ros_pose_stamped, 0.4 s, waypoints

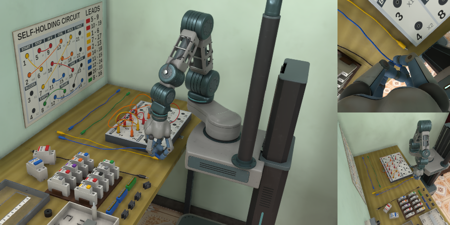R 293 155 25, 9 0 -100, -99 8 -9, 0, tips 0 28 121, 10 0 157, 0 39 158, -10 0 157. Base. Camera -162 1314 870, 29 -83 -47, -93 -36 6
pose: {position: {x: 0.2935, y: 0.1551, z: 0.0251}, orientation: {x: -0.679, y: 0.733, z: -0.030, w: 0.033}}
gripper: {position: 0.0000}
thumb: {thumb_x: 0.0000, thumb_y: 0.0281, thumb_z: 0.1209}
index: {index_x: 0.0104, index_y: 0.0000, index_z: 0.1565}
middle: {middle_x: 0.0000, middle_y: 0.0388, middle_z: 0.1584}
ring: {ring_x: -0.0102, ring_y: 0.0000, ring_z: 0.1567}
base: {forward: 0.0000, left: 0.0000, turn_left: 0.000}

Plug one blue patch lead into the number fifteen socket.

pose: {position: {x: 0.2672, y: 0.1442, z: 0.1134}, orientation: {x: -0.572, y: 0.820, z: -0.027, w: 0.018}}
thumb: {thumb_x: 0.0000, thumb_y: 0.0284, thumb_z: 0.1205}
index: {index_x: -0.0034, index_y: 0.0000, index_z: 0.1487}
middle: {middle_x: 0.0000, middle_y: 0.0344, middle_z: 0.1574}
ring: {ring_x: 0.0031, ring_y: 0.0000, ring_z: 0.1495}
